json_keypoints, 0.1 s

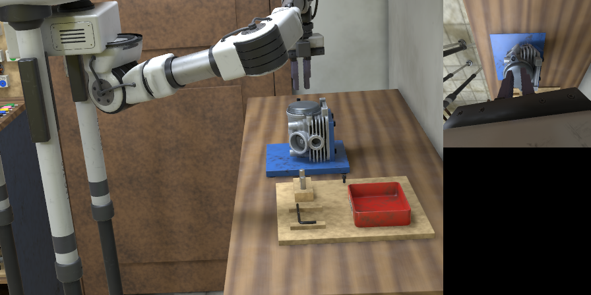R 647 222 194, 0 -1 -100, 98 22 -1, 16. Base. Camera 628 -1573 657, -10 94 -32, 99 8 -8
{"arm": {"points": [647.2, 222.5, 314.5, 629.1, 217.8, 194.6, 664.2, 225.6, 194.4]}, "base": [0.0, 0.0, 0.000]}

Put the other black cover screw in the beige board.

{"arm": {"points": [639.5, 240.5, 305.5, 621.3, 236.2, 185.6, 656.4, 244.0, 185.3]}}
